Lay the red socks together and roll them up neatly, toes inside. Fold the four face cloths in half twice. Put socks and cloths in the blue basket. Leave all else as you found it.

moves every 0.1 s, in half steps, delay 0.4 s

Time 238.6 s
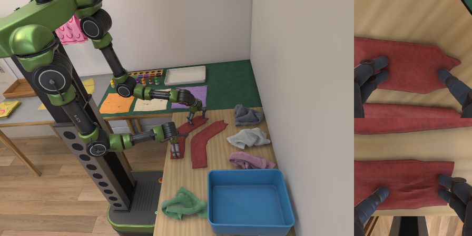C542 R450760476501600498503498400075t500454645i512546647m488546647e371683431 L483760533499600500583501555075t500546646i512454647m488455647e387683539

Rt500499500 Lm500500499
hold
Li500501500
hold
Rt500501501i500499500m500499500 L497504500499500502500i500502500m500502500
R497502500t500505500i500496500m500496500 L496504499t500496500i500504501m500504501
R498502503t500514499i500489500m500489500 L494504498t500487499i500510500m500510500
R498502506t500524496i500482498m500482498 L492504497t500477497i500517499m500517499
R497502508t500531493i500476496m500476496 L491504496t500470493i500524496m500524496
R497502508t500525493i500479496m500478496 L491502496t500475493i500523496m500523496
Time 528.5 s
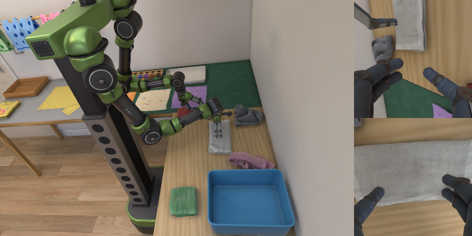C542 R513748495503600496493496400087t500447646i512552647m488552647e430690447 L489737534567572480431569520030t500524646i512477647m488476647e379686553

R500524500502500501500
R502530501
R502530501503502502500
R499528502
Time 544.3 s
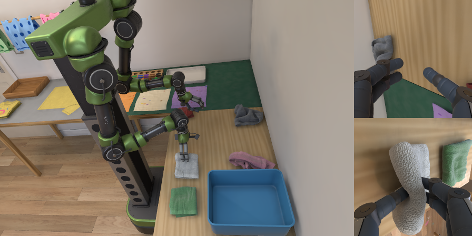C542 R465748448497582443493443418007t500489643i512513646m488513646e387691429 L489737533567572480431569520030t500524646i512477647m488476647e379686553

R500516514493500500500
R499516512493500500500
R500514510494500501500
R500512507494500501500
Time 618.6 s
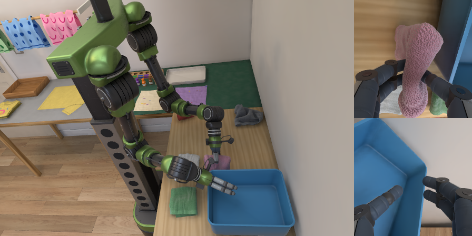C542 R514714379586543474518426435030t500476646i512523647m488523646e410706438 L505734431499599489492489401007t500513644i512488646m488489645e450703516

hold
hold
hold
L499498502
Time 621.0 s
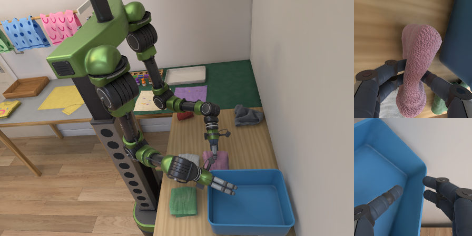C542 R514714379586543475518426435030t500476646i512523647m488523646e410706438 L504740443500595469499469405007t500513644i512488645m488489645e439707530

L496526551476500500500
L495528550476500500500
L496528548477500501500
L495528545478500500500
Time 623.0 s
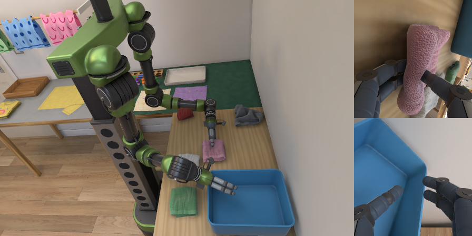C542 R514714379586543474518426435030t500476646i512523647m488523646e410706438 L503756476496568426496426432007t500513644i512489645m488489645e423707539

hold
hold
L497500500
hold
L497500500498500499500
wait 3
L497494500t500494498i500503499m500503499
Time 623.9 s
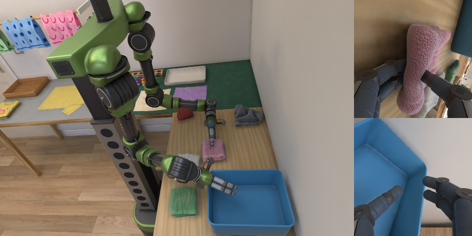C542 R514714379586543474518426435030t500476646i512523647m488523646e410706438 L503756477496567426496426433007t500513644i512489645m488489645e424707538

L497492500t500503500i500495501m500495501
L498490503t500513501i500486501m500486501
L499492504t500517501i500483501m500483501
L499492509t500515501m500486501
L500494514t500507500m500493500
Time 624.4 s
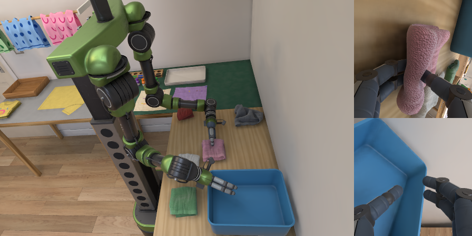C542 R514714379586543474518426435030t500476646i512523647m488523646e410706438 L503756477496567426496425434008t500513644i512488645m488489645e424707538

L500494524
L503496531
L501496537
L502496543
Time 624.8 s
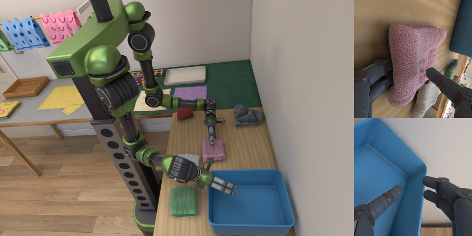C542 R514714379586543474518426435030t500476646i512523647m488523646e410706438 L503755478496567426496425434040t500529646i512472647m488472647e423707538

L501496544
L502494543503500500500t500499500i500501500m500501500
L505492542509498494500
L507486542515494489500
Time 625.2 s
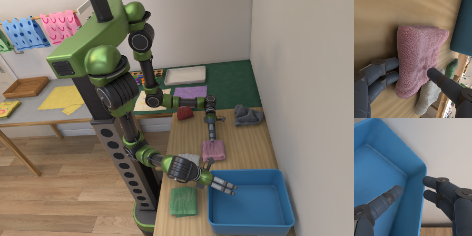C542 R514714379586543474518426435030t500476646i512523647m488523646e410706438 L503754483496566425496425434042t500530645i512471647m488471647e423707538

L511482540519492484500t500496499i500503499m500503499
L516476540521490483500t500499500i500501500m500501500
L521472539521490483500t500497500i500503500m500503500
L527468541521488483500t500501500i500500501m500499500
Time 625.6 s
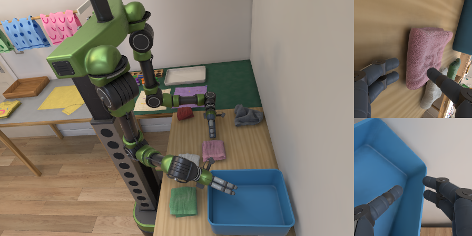C542 R514714379586543474518426435030t500476646i512523647m488523646e410706438 L504753491498569427495427432041t500529645i512471647m488472646e423707537

L532466542521488483500t500497500i500503500m500502500
L535466541521490483500t500500501i500501500m500500501
L535466541521490483500
L536466540521490483500t500500501i500501500m500501500
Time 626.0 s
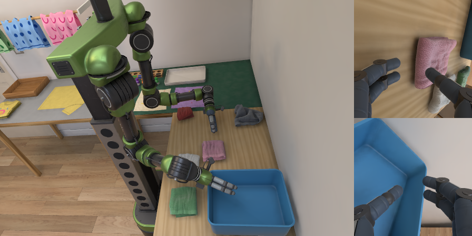C542 R514714379586543474518426435030t500476646i512523647m488523646e410706438 L508749498509577437492437423036t500527645i512473646m488474646e419707537

L534468538521490483500i500501500m500501500
L534472538523490482500t500499500
L533476537522492479500
L530478538520496478500m500501500
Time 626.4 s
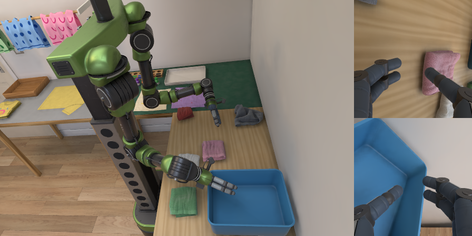C542 R514714379586543474518426435030t500476646i512523647m488523646e410706438 L514744505521583448492448415036t500527646i512474647m488474647e419707536

L529480535522500476500
L531482536522500476500
L532482534522500476500
L532484534522500476500t500499500i500501500m500501500
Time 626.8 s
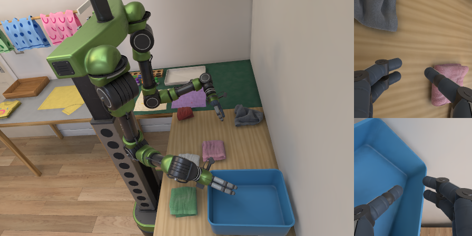C542 R514714379586543474518426435030t500476646i512523647m488523646e410706438 L521739512533586461492461408034t500526646i512475647m488475647e419707536

L532484534522502476500
L533486533522502476500t500498499
L533486533522500476500i500501500
L532488532522500476500m500501500
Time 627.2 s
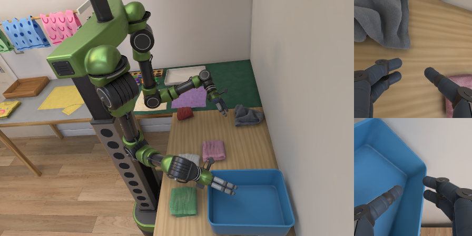C542 R514714379586543474518426435030t500476646i512523647m488523646e410706438 L527736519545585471487475404034t500526646i512475647m488475647e420707536

L532488532522500476500
L531490529520500478500
L522494520516500484500
hold
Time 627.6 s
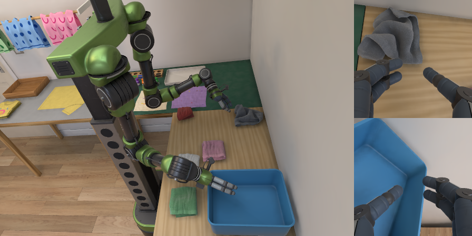C542 R514714379586543474518426435030t500476646i512523647m488523646e410706438 L533734525557580482484490402031t500524645i512476647m488476647e421707536

hold
hold
L497498500
R498498503502500501500 L499498502501502498500
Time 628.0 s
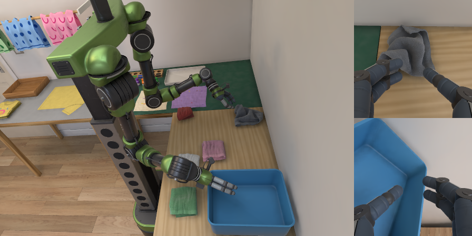C542 R514714379586543474518426435030t500476646i512523647m488523646e410706438 L538732530566575490483503402030t500524645i512477647m488477647e422707536

R499496526507496500500 L505500503505510496500
R500492549510494500500 L512502504512520494500
R499490568516490499500 L517504504518526491500
R500490573516490499500 L518504505520530489500
R499492575518488498500 L518504505521530490500
R501492576518488498500t500501500 L518502505520530492500
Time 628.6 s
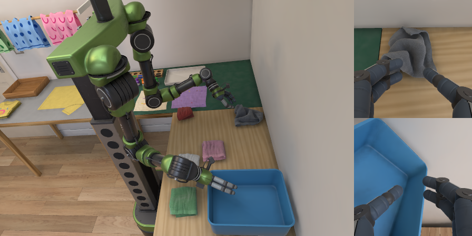C542 R514714380586544475518427434030t500476646i512523647m488523646e410706438 L539732530567574491481504402030t500524645i512477647m488477647e422707536

R502494574518488498500 L518502505520530492500
R502496574517490500500 L519502504518530491500
R502496574517490500500 L518504505520530489500
R502496574516490499500t500501500 L518504505520530489500
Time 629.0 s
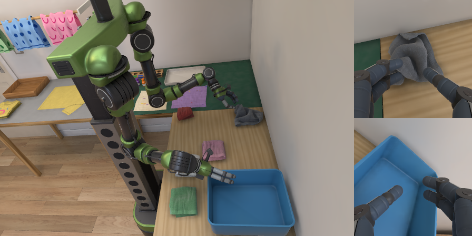C542 R515713393588545484522433429030t500476646i512523647m488523646e407706439 L542733531569571487466517408030t500524645i512477647m488477647e427707537

R502496574517488497500t500500499i500499500m500499500 L517502504521530490500
R502500574518488498500t500499500 L517502504520530492500
R503500573519492501500t500499500 L518502503520530492500
R505500574518494503500m500501500 L517504504520530492500
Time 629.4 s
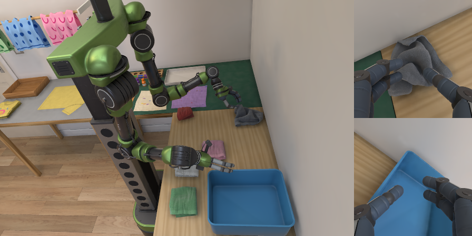C542 R515712406588546495526441424029t500477646i512523647m488523646e403705440 L546734531570569483451529418030t500524645i512477647m488477647e433707539

R505502574518496505500t500504499i500497499m500498499 L518502503520530489500
R505502574518496505500t500500501i500499500m500501500 L515502503520532489500
R503506576518496505500t500503499i500497499m500498499 L517502504521532490500
R503506576518496505500t500499500i500501500m500501500 L517502504521534490500
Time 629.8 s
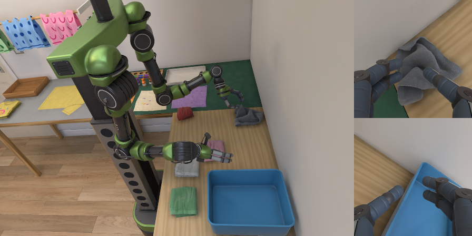C542 R516712419589546505531449420028t500477645i512522647m488522646e399704439 L549734532570568478439542433030t500524645i512477647m488477647e438707540

R505508574518498505500m500500501 L517502504523534492500
R505510574518498505500i500501501m500500501 L515502503523536492500
R505512574518496505500 L515502503523536492500
R505512574518496505500i500501500m500501500 L516502501521536490500
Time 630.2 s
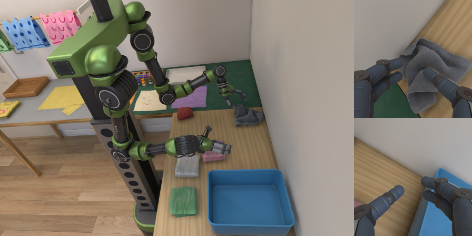C542 R517712433587548512534459415026t500478645i512520646m488522646e396704436 L553735533570566473431553451030t500524645i512477647m488477647e443706540

R506514572518496505500t500503499i500498499m500497499 L515502503523534492500
R506516572518496505500t500499500i500499500m500499500 L517502504523534492500
R507518573518496505500t500503499i500496499m500496499 L515502503523534492500
R506518575518498505500t500500501i500500501m500500501 L516502501521536490500
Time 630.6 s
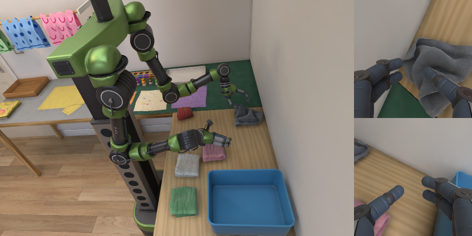C542 R518715446585550518536469412027t500478645i512521647m488522647e395704431 L556736533567567467426562475030t500524645i512477647m488477647e448705541

R506518575518498505500t500503500i500498500m500498500 L516500501521536490500
R506520575518496505500t500498501i500501501m500501501 L515500503523536492500
R507522573518496505500t500499500i500501500 L515500503523536492500
R505522569515496506500m500501500 L513502502523534492500
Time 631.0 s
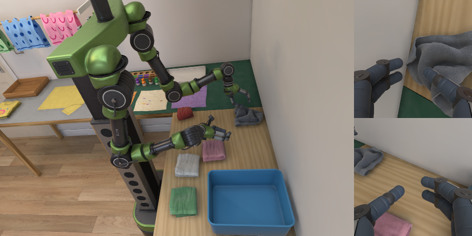C542 R520717459583550525539480410024t500478645i512520646m488520646e396704427 L559736534563568463426568499030t500524645i512477647m488477647e453704542

R503516548512498504500 L513502502521534490500
R500506524 L513500502521532490500
L507500500515524493500
hold
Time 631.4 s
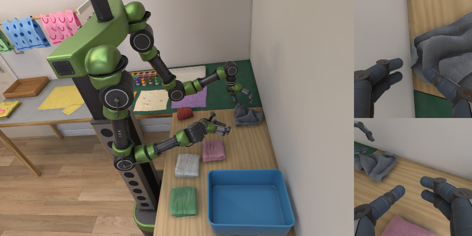C542 R521721472581550531541492409024t500479645i512519647m488520647e399705424 L562737534558570458433570524030t500524645i512477647m488477647e457703542

L500498500503504500500
hold
hold
hold
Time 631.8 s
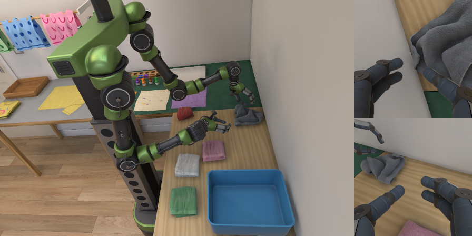C542 R522723479580550534541497409024t500479645i512520647m488520647e401705423 L564737534553573456443569545030t500524645i512477647m488477647e460702541

hold
hold
R498498496
hold
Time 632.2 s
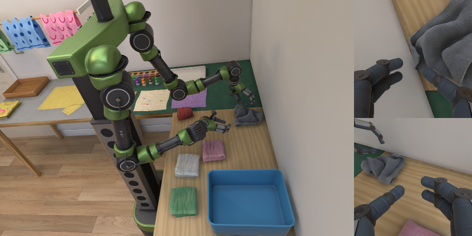C542 R522723478580550535541497409025t500479645i512520647m488520647e401705423 L564737534552573456444568547030t500524645i512477647m488477647e461702541

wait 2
L509502497502512501500t500501500
L521504498503526502500i500499500m500499500
L529506496503534502500
L529508496505538503500t500501500m500498500
L528510495505538503500i500499500m500499500
